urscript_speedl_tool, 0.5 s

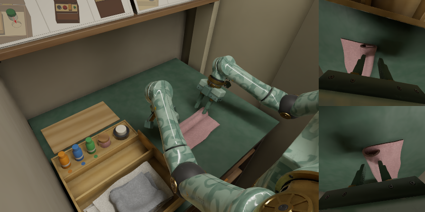R 211 644 670, -32 92 -24, 64 2 -77, 36. L 64 642 546, 23 97 9, -64 8 77, 36. Base. Camera 1495, 3 69 72, 100 -4 0

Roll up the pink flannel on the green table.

speedl(in_tool([-0.002, -0.012, -0.005, -0.22, 0.00, 0.10]), a=5) # right
rq_move(172) # right
speedl(in_tool([-0.001, 0.012, -0.002, 0.16, 0.01, -0.04]), a=5) # left
rq_move(171) # left
set_base([0.000, 0.000, 0.000])
